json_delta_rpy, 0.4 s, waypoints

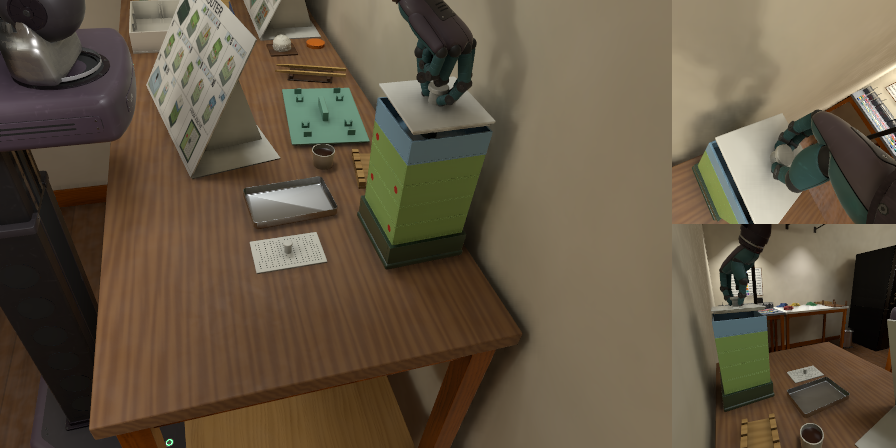R 591 -228 288, 0 0 -100, 56 -83 0, 15, tips 15 32 123, 23 62 125, 6 61 125, -10 40 58, -21 40 52. Base. Camera 247 -830 625, 24 70 -67, 96 -27 6

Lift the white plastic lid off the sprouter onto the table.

{"arm": {"position": {"x": -50.1, "y": -46.3, "z": 26.8}, "rotation": {"roll": -0.1, "pitch": 0.1, "yaw": -14.8}, "grip": 0.00, "thumb": {"thumb_x": 1.0, "thumb_y": 13.6, "thumb_z": -3.5}, "index": {"index_x": -0.9, "index_y": -7.5, "index_z": -2.0}, "middle": {"middle_x": 0.0, "middle_y": -5.5, "middle_z": -1.9}, "ring": {"ring_x": -0.5, "ring_y": 1.9, "ring_z": -1.7}, "little": {"little_x": -0.1, "little_y": 1.4, "little_z": -1.6}}}
